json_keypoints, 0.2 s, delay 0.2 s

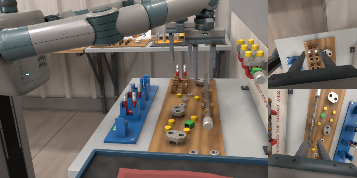R 767 37 128, 0 0 -100, -100 -7 0, 40. L 648 358 116, 0 0 -100, 100 6 0, 65. Camera 818 -1006 447, -27 91 -33, 96 26 -6
{"right": {"points": [767.2, 36.8, 248.1, 796.8, 38.9, 128.1, 736.9, 34.5, 128.2]}, "left": {"points": [648.3, 358.1, 235.6, 690.8, 360.2, 115.6, 605.8, 355.2, 115.6]}}

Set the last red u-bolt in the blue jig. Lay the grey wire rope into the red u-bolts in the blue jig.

{"right": {"points": [779.6, 50.8, 217.1, 810.0, 52.0, 97.2, 750.1, 48.7, 97.0]}, "left": {"points": [648.1, 357.3, 234.0, 690.8, 359.5, 114.0, 605.7, 354.5, 114.0]}}
